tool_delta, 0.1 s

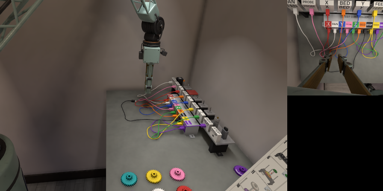R 58 444 968, 1 100 -1, 5 -1 -100, 26. Base. Camera 573, 3 45 89, 100 -8 0

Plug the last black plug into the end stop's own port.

R462462501501499503500 B500500500
